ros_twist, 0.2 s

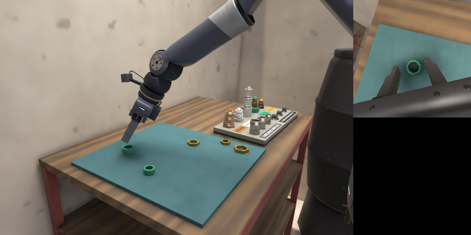R 709 162 888, 41 27 -87, 54 -84 -1, 50. Base. Camera 204 628 1168, 55 -77 -32, -81 -59 0

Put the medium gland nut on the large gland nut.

twist: {linear: {x: 0.007, y: 0.014, z: -0.044}, angular: {x: 0.00, y: 0.00, z: 0.00}}
gripper: {position: 0.050}
cmd_vel: {linear: {x: 0.000, y: 0.000}, angular: {z: 0.00}}
